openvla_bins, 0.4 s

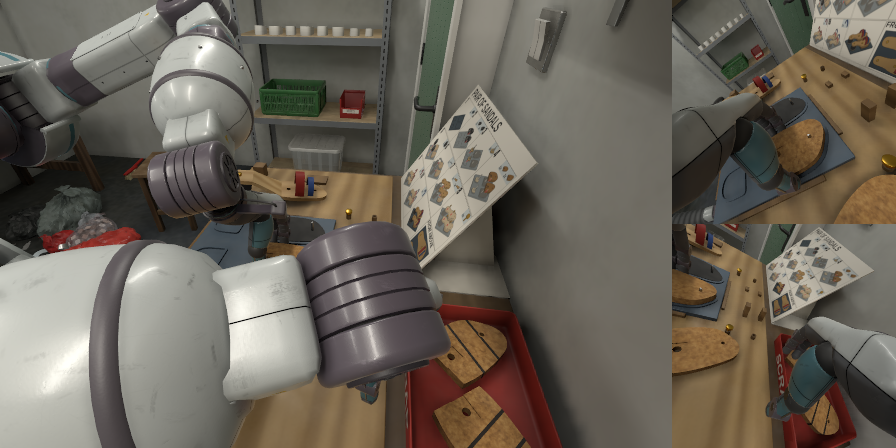R 73 166 428, 2 81 59, 58 -49 65, 94, tips 21 1 153, 30 115 155, 5 116 154. L -121 58 626, 4 80 59, -16 59 -79, 83, tips 20 -5 153, 30 -108 154, 6 -108 154. Base. Camera 463, 0 -81 -59

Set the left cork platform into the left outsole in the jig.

69 114 156 129 65 82 201 128 128 128 128 128 128 128 128 128 128 121 124 128 131 130 200 129 130 128 128 123 128 128 123 128 128 128 128
